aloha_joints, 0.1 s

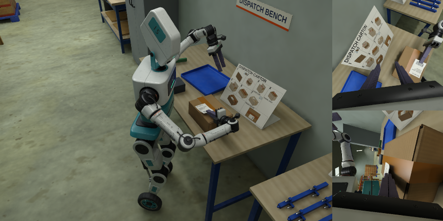R joints 59 25 -64 73 132 -89 3, 381 22 993, -61 73 -31, 20 -24 -95, 0. L joints 116 62 -74 118 102 -100 44, 425 246 1202, 41 -11 -91, -26 -97 0, 54. Torso joints 390. Base. Camera 467 -1279 2074, -21 74 -64, 97 25 -3
[2.026, 1.080, -1.294, 2.051, 1.787, -1.740, 0.766, 0.42, 1.029, 0.429, -1.124, 1.279, 2.303, -1.548, 0.045, 0.00, 0.390, 0.000, 0.000, 0.000]

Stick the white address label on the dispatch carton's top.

[2.025, 1.080, -1.294, 2.050, 1.787, -1.739, 0.765, 0.42, 1.032, 0.425, -1.126, 1.272, 2.302, -1.551, 0.047, 0.10, 0.390, 0.000, 0.000, 0.000]
